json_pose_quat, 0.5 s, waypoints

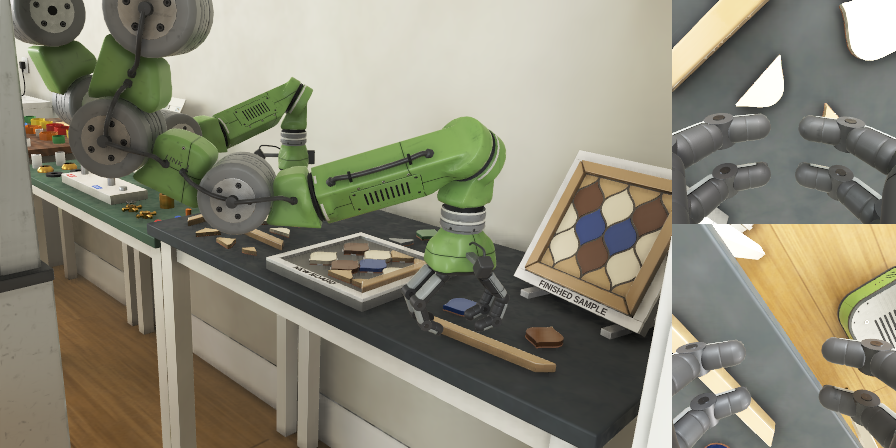R 355 -476 63, 1 0 -100, -85 52 -1, 47, tips 18 -31 131, 18 32 131, -18 32 131, -18 -31 131. L 598 166 63, 0 0 -100, 67 74 0, 17, tips 18 16 131, 18 -17 131, -18 -17 130, -18 16 131. Base. Camera -348 -954 463, 67 69 -29, 72 -69 3
{"right": {"position": [0.355, -0.476, 0.063], "rotation": [0.005, -0.489, 0.872, -0.002], "gripper": 0.047, "thumb": [0.018, -0.031, 0.131], "index": [0.018, 0.032, 0.131], "middle": [-0.018, 0.032, 0.131], "ring": [-0.018, -0.031, 0.131]}, "left": {"position": [0.598, 0.166, 0.063], "rotation": [0.003, 0.360, 0.933, -0.001], "gripper": 0.017, "thumb": [0.018, 0.016, 0.131], "index": [0.018, -0.017, 0.131], "middle": [-0.018, -0.017, 0.130], "ring": [-0.018, 0.016, 0.131]}, "base": [0.000, 0.000, 0.000]}

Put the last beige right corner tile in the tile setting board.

{"right": {"position": [0.361, -0.477, 0.060], "rotation": [0.003, -0.489, 0.872, 0.001], "gripper": 0.048, "index": [0.018, 0.030, 0.131], "middle": [-0.018, 0.031, 0.131]}, "left": {"position": [0.604, 0.164, 0.059], "rotation": [0.000, 0.360, 0.933, -0.001], "index": [0.018, -0.016, 0.131], "middle": [-0.018, -0.016, 0.131]}, "base": [-0.001, 0.000, 0.000]}
